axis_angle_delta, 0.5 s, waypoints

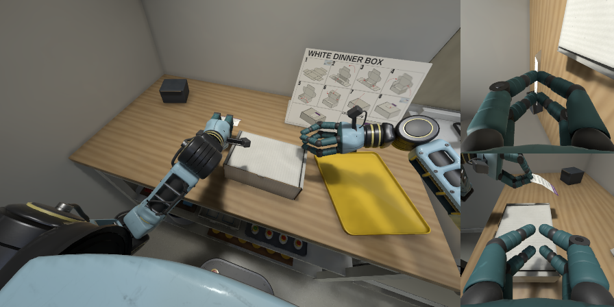R 518 -80 1004, 2 91 -42, 100 -3 0, 4, tips 18 -10 131, 19 10 131, -19 11 131, -19 -10 131. L 495 168 1009, 90 10 -42, -42 -4 -91, 0, tips 19 5 129, 19 -5 131, -19 -6 131, -19 5 131. Base. Head 19 52. Camera 124 24 1372, 58 20 -79, 32 -95 0

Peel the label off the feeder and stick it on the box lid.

right position: 0.0 -0.1 0.0; gripper: 0.4; thumb: 0.0 0.0 0.0; index: 0.0 0.0 0.0; middle: 0.0 0.0 0.0; ring: 0.0 0.0 0.0
left position: -3.4 -15.3 0.3; rotation: -0.10 0.56 -0.82 8.5; gripper: 0.0; thumb: 0.0 -1.3 -0.6; index: 0.0 2.2 -1.3; middle: 0.0 2.2 -1.3; ring: 0.0 -2.2 -1.3
base: 0.0 0.0 0.0
head: -0.1 0.0
